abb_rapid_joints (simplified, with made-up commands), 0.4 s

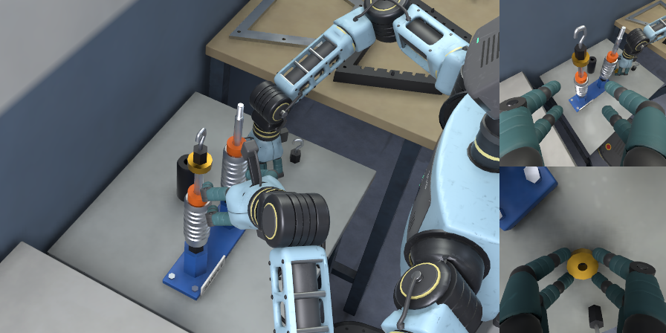R joints 90 47 -116 103 -97 65 -77, 449 -202 718, 0 0 -100, 71 -70 1, 26, tips 19 -22 130, 19 20 130, -19 19 129, -19 -20 129. L joints 46 76 -9 139 -79 73 -76, 400 168 1086, 53 -55 -64, -72 -69 0, 54, tips 19 35 131, 19 -35 131, -19 -35 131, -19 35 131. Torso joints 597. Base. Camera 212 811 1897, 17 -65 -74, -94 -34 8
T_ROB_R: MoveAbsJ [89.6,46.7,-115.7,103.0,-97.0,64.8,-77.5], v10, fine, tool0;
T_ROB_R: g_MoveTo 25.7;
T_ROB_R: Set_thumb [18.8,-22.2,130.0];
T_ROB_R: Set_index [18.6,19.7,129.5];
T_ROB_R: Set_middle [-18.6,19.4,129.4];
T_ROB_R: Set_ring [-18.6,-19.8,129.3];
T_ROB_L: MoveAbsJ [45.9,76.2,-8.6,138.7,-79.0,73.2,-75.7], v10, fine, tool0;
T_ROB_L: g_MoveTo 53.6;
T_ROB_L: Set_thumb [18.6,34.7,131.0];
T_ROB_L: Set_index [18.6,-35.1,130.8];
T_ROB_L: Set_middle [-18.6,-35.0,130.8];
T_ROB_L: Set_ring [-18.6,34.6,131.1];
Set_torso [597.5];
Set_base [0.0,0.0,0.0];

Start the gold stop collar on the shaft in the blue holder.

T_ROB_R: MoveAbsJ [89.2,46.6,-115.9,102.8,-97.4,64.3,-77.2], v10, fine, tool0;
T_ROB_R: g_MoveTo 33.6;
T_ROB_R: Set_thumb [18.8,-23.9,130.9];
T_ROB_R: Set_index [18.6,23.3,131.3];
T_ROB_R: Set_middle [-18.6,23.5,131.0];
T_ROB_R: Set_ring [-18.6,-23.8,130.8];
T_ROB_L: g_MoveTo 54.0;
T_ROB_L: Set_thumb [18.6,34.8,131.0];
T_ROB_L: Set_index [18.6,-35.4,130.8];
T_ROB_L: Set_middle [-18.6,-34.9,130.8];
T_ROB_L: Set_ring [-18.6,34.2,131.0];
